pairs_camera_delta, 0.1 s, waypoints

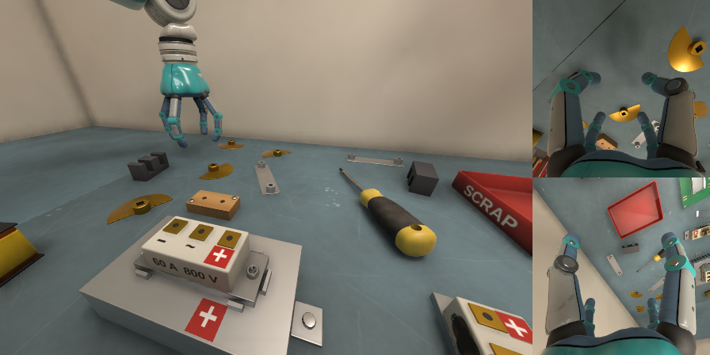R 317 -223 177, 0 88 47, -100 2 -3, 126, tips 0 -73 123, 72 0 123, 0 72 123, -72 0 123. L -152 -90 377, 0 88 48, 13 -47 87, 75, tips 0 45 123, 44 0 123, 0 -44 123, -44 0 123. Base. Head -2 28. Camera 157, 0 -88 -47

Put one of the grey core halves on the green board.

R: position x=+0 y=+0 z=+0 rotation rx=+0.1 ry=+0.0 rz=+0.0 | L: position x=-20 y=+9 z=-15 rotation rx=-0.3 ry=+0.3 rz=+0.1 grip=+1 thumb thumb_x=+0 thumb_y=+0 thumb_z=+0 index index_x=+0 index_y=+0 index_z=+0 middle middle_x=+0 middle_y=+0 middle_z=+0 ring ring_x=+0 ring_y=+0 ring_z=+0 | head pan=-0.1 tilt=+0.0
